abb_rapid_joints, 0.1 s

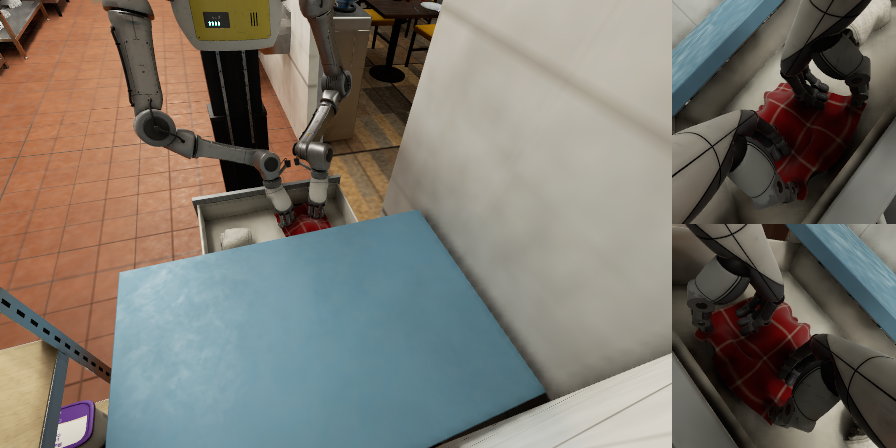R joints 29 12 -95 80 3 -62 86, 376 60 725, -23 -7 -97, 93 29 -24, 38, tips 14 23 135, 24 77 135, 6 77 135, -12 79 131. L joints -6 25 -45 95 2 -52 30, 374 187 726, -22 7 -97, -92 31 23, 39, tips 14 -23 134, 24 -77 135, 6 -79 135, -12 -79 131. Torso joints 930. Base. Camera 1196 -134 1642, -59 31 -75, 36 93 10
T_ROB_R: MoveAbsJ [28.8,12.4,-94.9,79.9,3.1,-61.9,86.3], vmax, fine, tool0;
T_ROB_R: g_MoveTo 37.5;
T_ROB_R: Set_thumb [14.0,23.0,134.5];
T_ROB_R: Set_index [24.5,76.9,134.7];
T_ROB_R: Set_middle [6.5,76.6,134.8];
T_ROB_R: Set_ring [-11.6,79.2,131.2];
T_ROB_L: MoveAbsJ [-6.4,24.8,-44.7,95.1,1.7,-52.2,29.7], vmax, fine, tool0;
T_ROB_L: g_MoveTo 38.5;
T_ROB_L: Set_thumb [14.1,-23.3,133.7];
T_ROB_L: Set_index [24.5,-77.4,135.0];
T_ROB_L: Set_middle [6.5,-78.7,134.7];
T_ROB_L: Set_ring [-11.7,-79.1,131.0];
Set_torso [930.4];
Set_base [0.0,0.0,0.0];

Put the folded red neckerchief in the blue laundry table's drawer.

T_ROB_R: MoveAbsJ [28.8,12.5,-94.7,80.5,3.5,-62.3,86.0], vmax, fine, tool0;
T_ROB_R: g_MoveTo 39.6;
T_ROB_R: Set_thumb [13.9,22.8,134.5];
T_ROB_R: Set_index [24.8,78.7,135.7];
T_ROB_R: Set_middle [6.6,78.4,135.7];
T_ROB_R: Set_ring [-11.6,78.8,131.2];
T_ROB_L: MoveAbsJ [-6.3,25.0,-44.7,95.4,1.9,-52.6,29.6], vmax, fine, tool0;
T_ROB_L: g_MoveTo 39.0;
T_ROB_L: Set_thumb [13.8,-23.2,133.7];
T_ROB_L: Set_index [24.6,-78.8,135.4];
T_ROB_L: Set_middle [6.5,-78.7,135.7];
